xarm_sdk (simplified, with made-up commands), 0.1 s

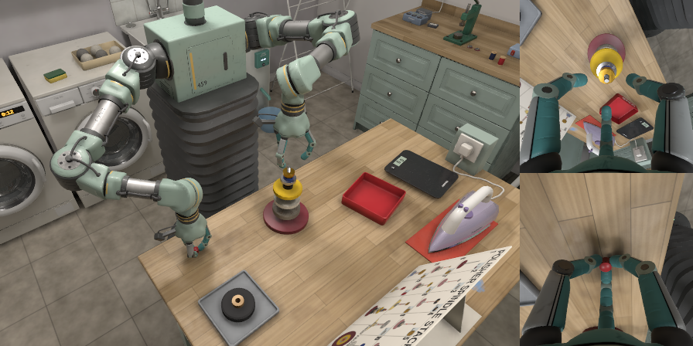R 435 -302 15, 0 1 -100, -78 63 0, 13, tips 0 -16 146, 12 7 146, -13 7 147. L 494 3 267, 0 0 -100, -99 12 0, 64, tips 0 41 147, 35 -20 147, -35 -20 147. Base. Camera 1085 -547 941, -59 44 -68, 60 80 0
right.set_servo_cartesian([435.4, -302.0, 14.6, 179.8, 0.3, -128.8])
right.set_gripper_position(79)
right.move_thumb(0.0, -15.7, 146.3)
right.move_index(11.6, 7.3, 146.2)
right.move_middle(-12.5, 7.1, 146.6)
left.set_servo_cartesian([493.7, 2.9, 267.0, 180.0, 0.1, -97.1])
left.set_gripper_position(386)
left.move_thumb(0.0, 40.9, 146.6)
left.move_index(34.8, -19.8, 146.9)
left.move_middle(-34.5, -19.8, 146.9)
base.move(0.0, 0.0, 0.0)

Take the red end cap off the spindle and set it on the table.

right.set_servo_cartesian([434.7, -302.6, 12.5, 179.9, 0.0, -128.9])
right.set_gripper_position(208)
right.move_thumb(0.0, -28.0, 144.7)
right.move_index(21.7, 12.8, 144.5)
right.move_middle(-23.7, 12.6, 145.0)
left.set_servo_cartesian([494.2, 3.3, 262.2, 179.9, 0.2, -100.4])
left.set_gripper_position(320)
left.move_thumb(0.0, 36.1, 146.5)
left.move_index(29.8, -16.9, 146.9)
left.move_middle(-29.6, -16.9, 146.9)
base.move(0.1, -0.2, 0.0)
